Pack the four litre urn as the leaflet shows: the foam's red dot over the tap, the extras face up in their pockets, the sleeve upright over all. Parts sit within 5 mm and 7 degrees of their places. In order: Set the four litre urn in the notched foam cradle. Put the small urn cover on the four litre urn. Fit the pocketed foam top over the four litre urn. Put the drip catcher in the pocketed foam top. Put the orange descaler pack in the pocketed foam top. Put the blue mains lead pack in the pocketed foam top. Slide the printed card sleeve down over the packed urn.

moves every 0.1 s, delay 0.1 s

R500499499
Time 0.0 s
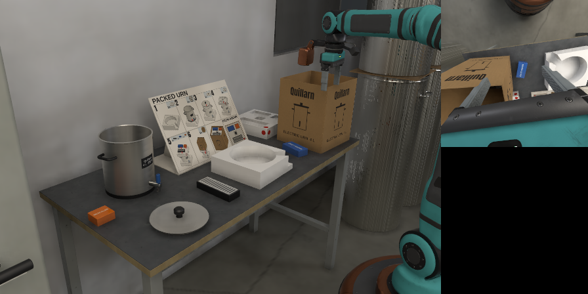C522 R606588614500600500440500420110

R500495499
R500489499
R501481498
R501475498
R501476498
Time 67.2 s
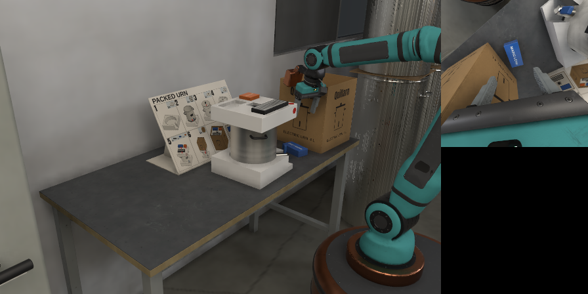C522 R584616621488597521412500452078

R501553499
R501543499
R501530499
R501520499
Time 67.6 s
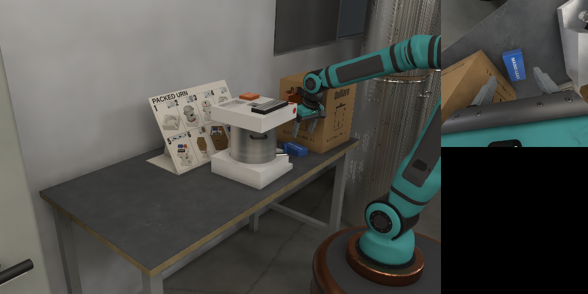C522 R584640621487597522415501447078

R501510499
hold
hold
hold
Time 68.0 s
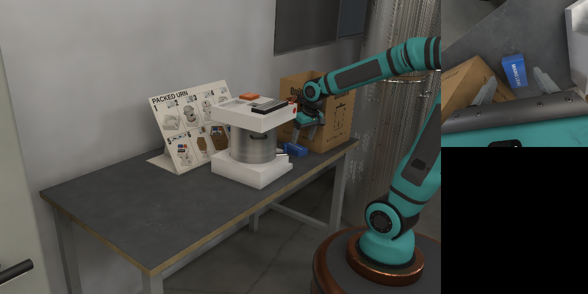C522 R585645621487597522415500447078

R501506500
R501514500499500501500
R501521499
R500523499
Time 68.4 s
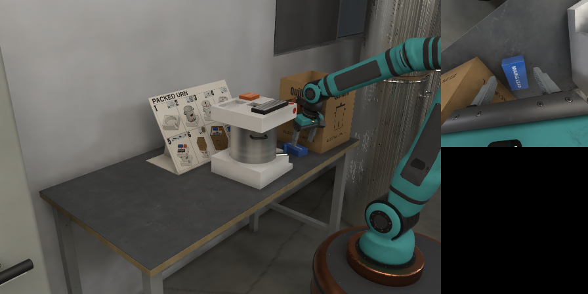C522 R585647621486597522415500447078

R500520499
R500514500
R501508499
R501503499
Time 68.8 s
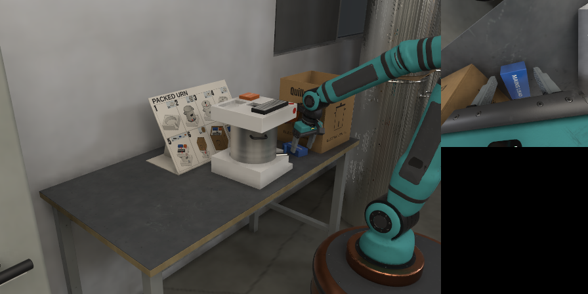C522 R585655621486597521415499447078

hold
R500499500500500500460
R500499500500500500460
R501499499500500500460
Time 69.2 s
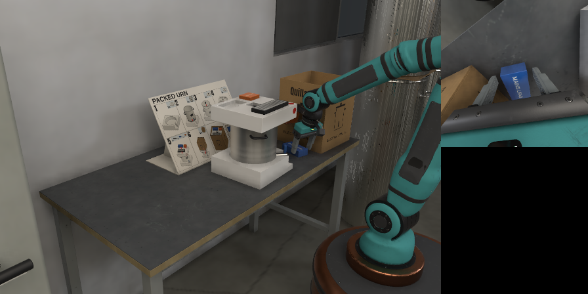C522 R585656621486597521415499447063

R501499499500500500460
R501499499500500500490
R500499500500500500490
R500499500500500500490
hold
hold
R501499499
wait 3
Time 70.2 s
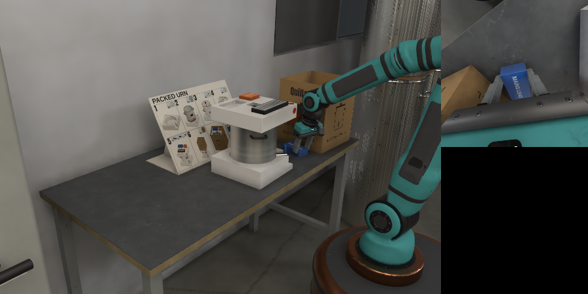C522 R585656621486597521415499447051

R501492500
R501484500
R501470500
R500458499
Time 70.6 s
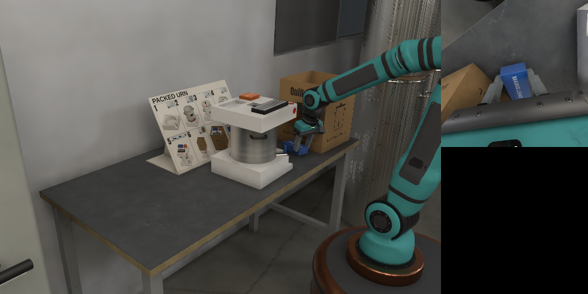C522 R585653621486597521415499447051

R500443499501501500500
R500432499
R499425499501505500500
R497423498500509500500
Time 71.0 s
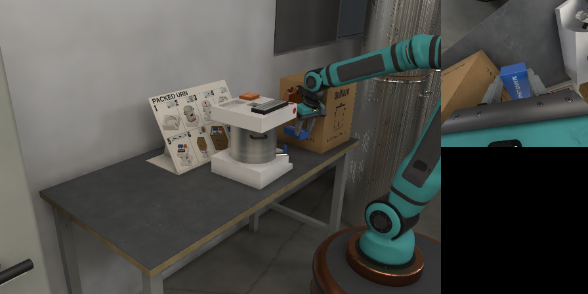C522 R585633621486597522415500447051

R493423496500515500500
R488423494500519500500
R481426490500523500500
R474429487500525500500
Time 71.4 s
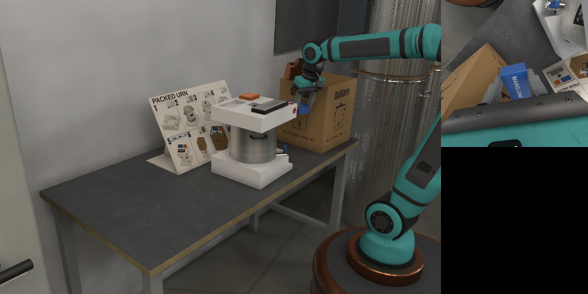C522 R582607619490597524407500464051

R465437482500526500500
R455446477500526500500
R446460472500526500500
R439472468500526500500
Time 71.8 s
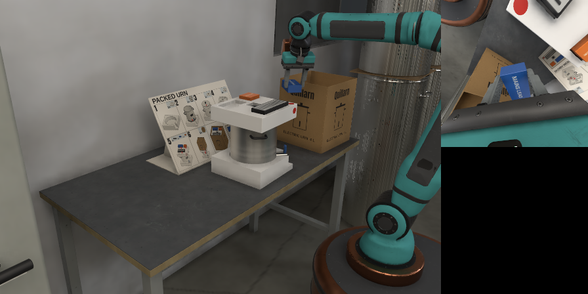C522 R569585613498597526400500494051

R435483466500526501500
R433489465500526501500
R432493464499526501500
R432495464499526500500
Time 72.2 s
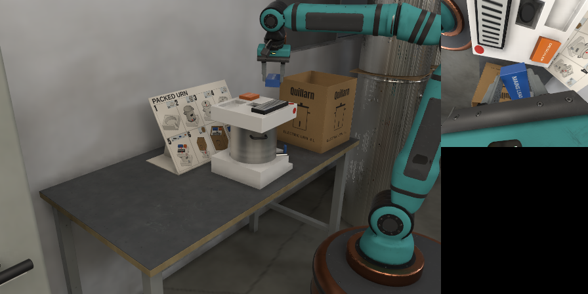C522 R547579602506596526403499526051

R432497464499526500500
R432500464500524500500
R436506466500520500500
R443512470500515500500
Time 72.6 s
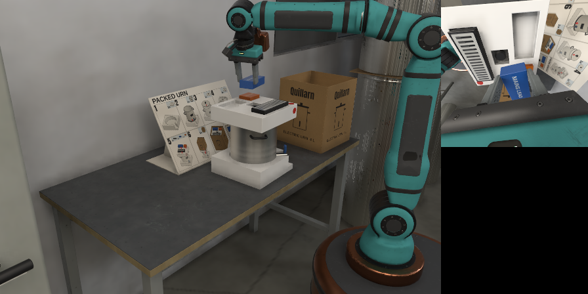C522 R524578589514596523416499554051

R456520477499510500500
R469525483499506501500
R483524491
R493519496
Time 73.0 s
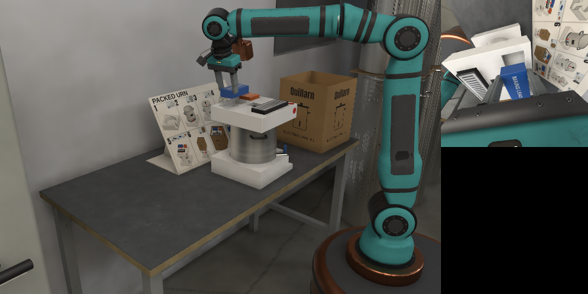C522 R509585581516597521423499564051

R499510499500500500500
hold
R501500500
hold
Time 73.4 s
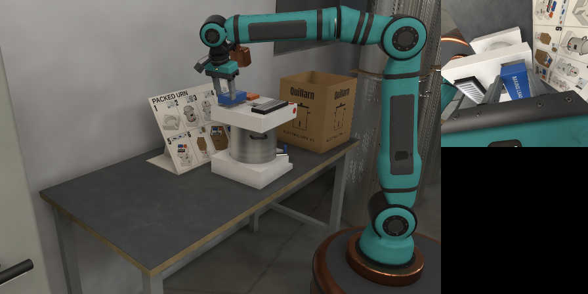C522 R507589581516597520423499564051

hold
hold
hold
R502498501
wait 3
R501499500500500506500
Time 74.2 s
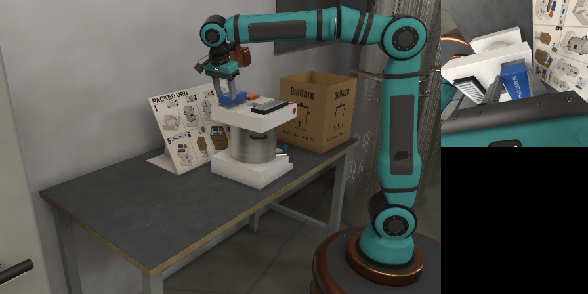C522 R507589581516597520423499564051

R501499501501501510500
R502499501501501511500
R503501500
R504502500500500504500
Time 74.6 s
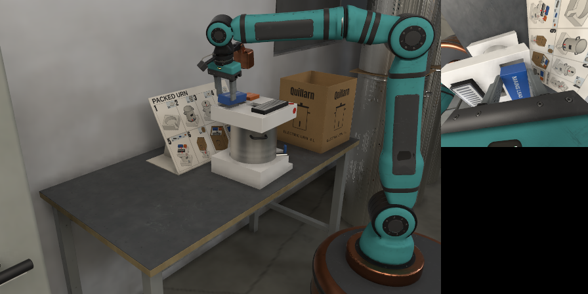C522 R508589581507598521424492564051

R505502500
R505504500500500500500
R502507500500500497500
R499509500500500493500
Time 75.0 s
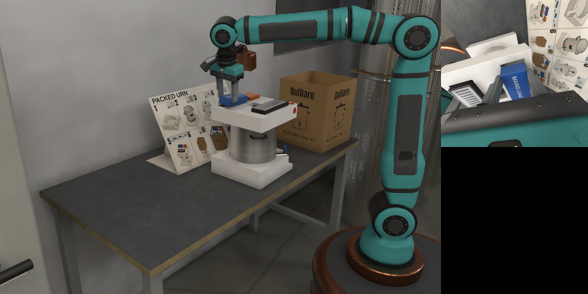C522 R509590581505598521424490564051

R497510500499500490500
R498508500499500491500
R499505500500500494500
hold
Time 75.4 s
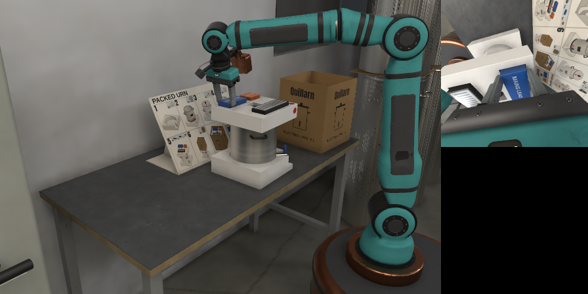C522 R507595581515597520423498564051

R502499500
hold
hold
R501499500500500500517
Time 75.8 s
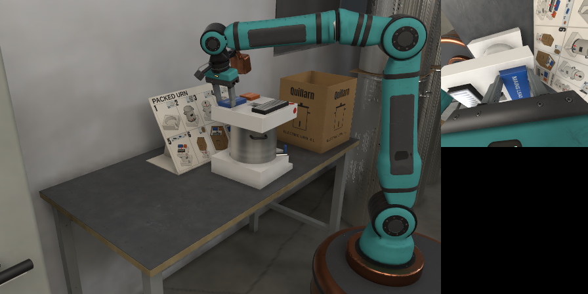C522 R508595581516597520423499564051

R501498500
hold
hold
hold
hold
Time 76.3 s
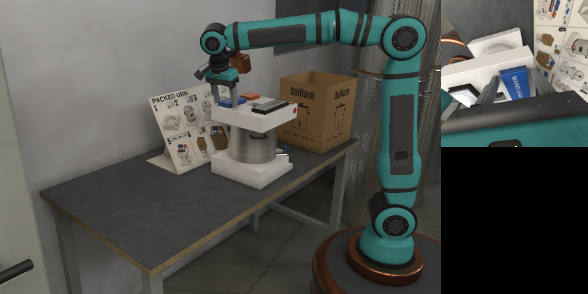C522 R507595581516597520423499564068

R501492500
R503484501
R508477505500499500500
R516474512500498500500
R530476523499492500500
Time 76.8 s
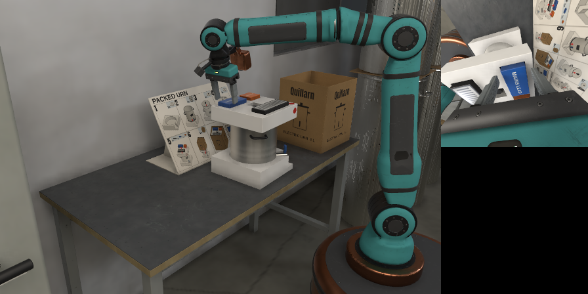C522 R508592581516597520423499564068

R543479534499485501500
R554484543499475501500
R560487547499468501492
R561490549500463500500
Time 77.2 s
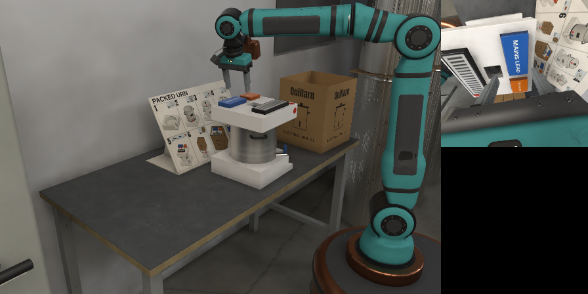C522 R520584592512597521414500551068

R561491549500462500493
R561492549500461500500
R561493548499461500492
R561493548499461500500
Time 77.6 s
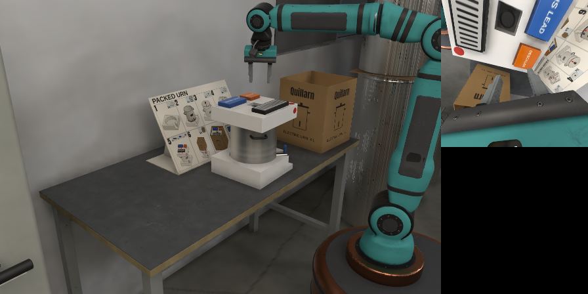C522 R541581609502597523400500509053

R561493547500461500492
R561493547500462500500
R560494545500463500493
R557495544500467499500
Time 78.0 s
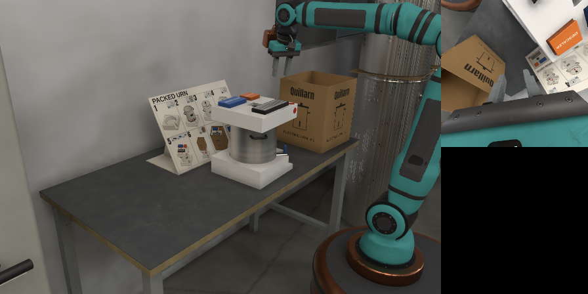C522 R562578625491598519407499462037

R554498541500473499500
R547502536501482499500
R538506529501489499500
R525509519
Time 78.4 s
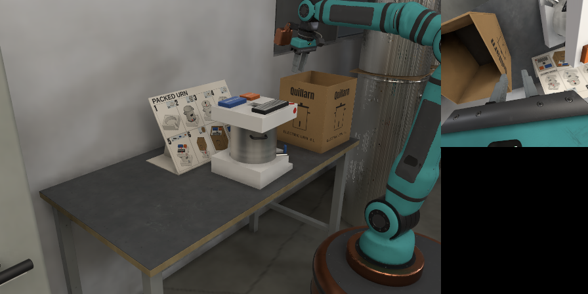C522 R580578640486598515426499433030

R514511510
R506509503500500500500
hold
hold
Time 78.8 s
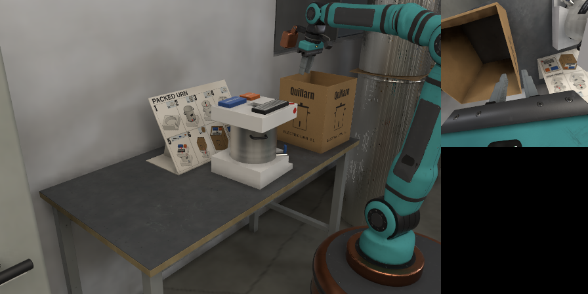C522 R587581645486598515429500430030

hold
hold
hold
R500499499
hold
R500499498
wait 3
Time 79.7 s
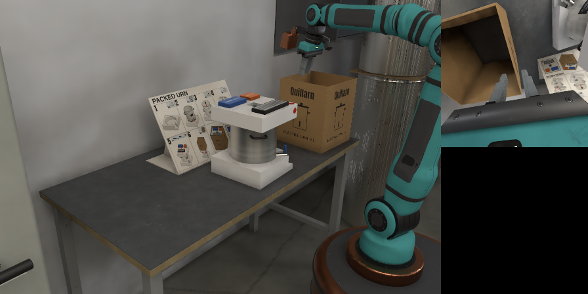C522 R587582645485598515428500430030

R500508499
R500517499
R500526499
R501529499
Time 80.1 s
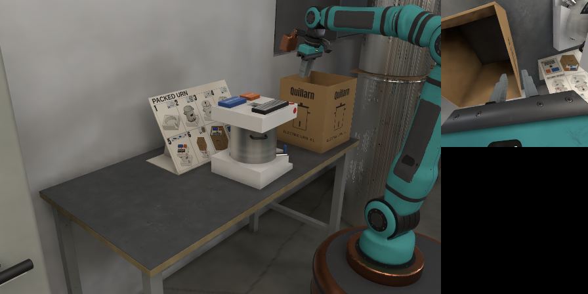C522 R587585645486598515428500430030

R501525499
R501518499
R500509499
hold
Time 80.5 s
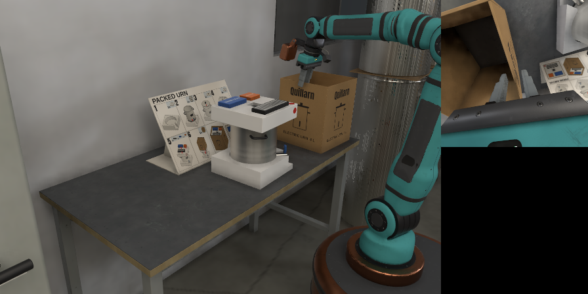C522 R587594645486598515428500430030

hold
R501499499500500500470
hold
hold
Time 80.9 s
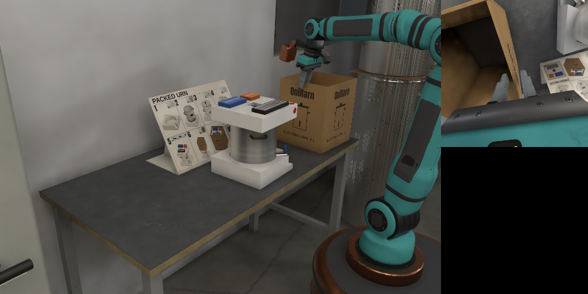C522 R587595645486598515428500430015

hold
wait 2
R500493499
R500487499
R501476499
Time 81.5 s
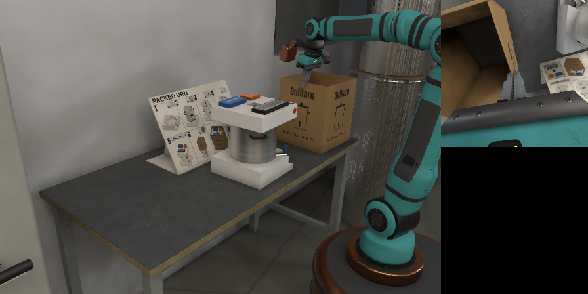C522 R587594645486598514428500430002

R501468499
R501456500
R500447499
R500440499501499500500
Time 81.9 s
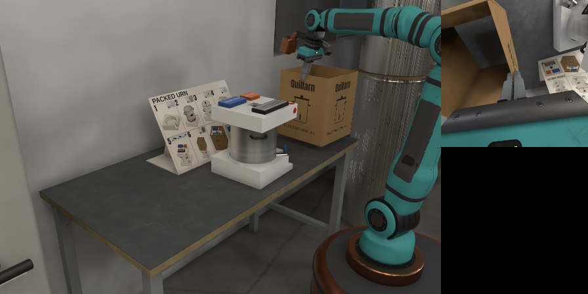C522 R587585645485598514428499430002

R500437498
R499437497
R497439495
R495446494
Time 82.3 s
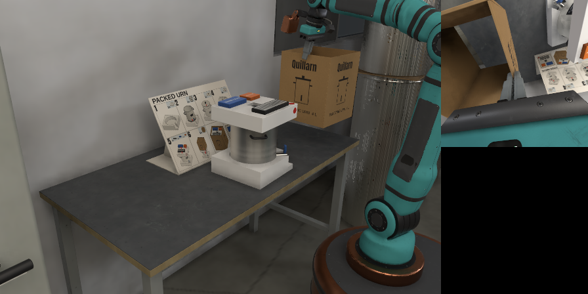C522 R586564644485598514429500430002

R495455494501499500500
R496467494
R497477495
R499487496
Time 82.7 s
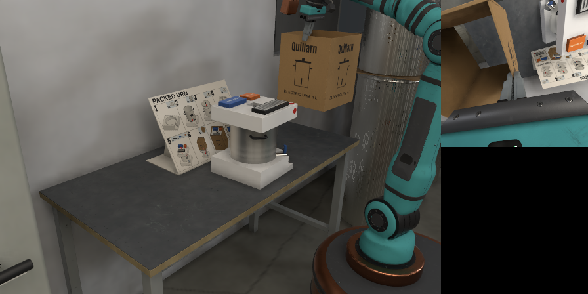C522 R585547643485598515429500429002

hold
hold
hold
R500492499500500499500
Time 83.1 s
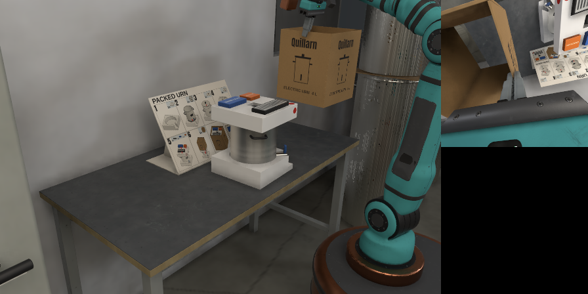C522 R584544642485598515429500429002

R499485498
R497474495
R493467491
R485461481501499500500
